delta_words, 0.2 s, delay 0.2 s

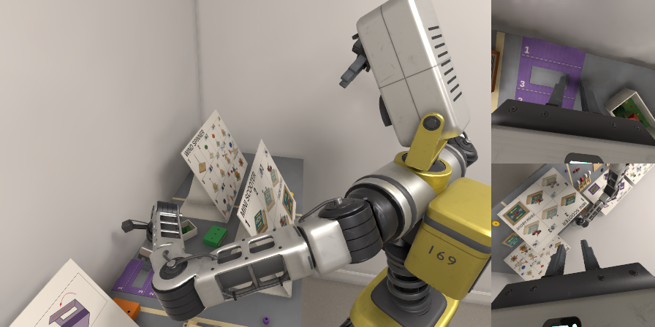R 270 192 784, -65 69 -33, -23 -59 -77, 30. L -266 695 606, -34 94 6, 18 0 98, 28. Base. Camera 710, 1 50 86, 100 -3 0

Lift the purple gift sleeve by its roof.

R left 1 L down 3 tipaway 0 close 9 B500500500
